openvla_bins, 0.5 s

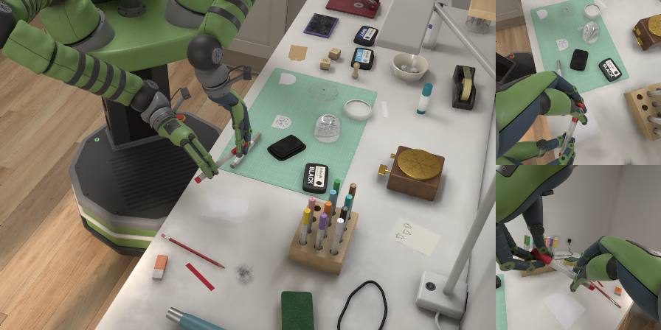R -88 13 1396, 58 78 24, 21 15 -97, 7, tips 13 31 147, 23 53 144, 6 53 144. L -20 -36 1386, 12 98 13, -29 16 -94, 5, tips 16 -34 147, 24 -52 144, 7 -55 145. Camera 1097, 2 -71 -70

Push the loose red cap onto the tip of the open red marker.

128 128 128 128 128 128 0 129 128 128 128 128 128 128 128 128 126 129 128 128 128 128 0 128 122 126 127 132 125 128 130 126
